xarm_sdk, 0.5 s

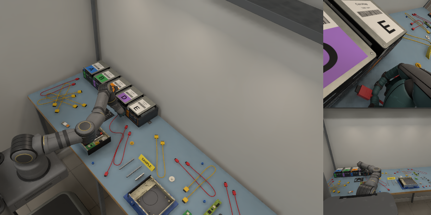R 609 55 28, 15 27 -95, 14 -96 -25, 0, tips 13 30 90, 17 40 92, 5 37 55. Base. Camera -29 -801 1203, 54 45 -72, 71 -70 10
arm.set_servo_cartesian([608.9, 54.5, 28.2, -165.2, -10.2, 5.6])
arm.set_gripper_position(0)
arm.move_thumb(13.2, 29.7, 90.2)
arm.move_index(17.2, 40.0, 91.8)
arm.move_middle(5.3, 37.2, 54.6)
base.move(0.0, 0.0, 0.0)

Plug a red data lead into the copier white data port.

arm.set_servo_cartesian([615.3, 54.6, 29.1, -165.2, -10.2, 5.6])
arm.set_gripper_position(1)
arm.move_thumb(14.8, 32.7, 89.0)
arm.move_index(17.8, 35.4, 88.6)
arm.move_middle(5.2, 37.2, 54.5)
base.move(0.2, 0.2, 0.0)
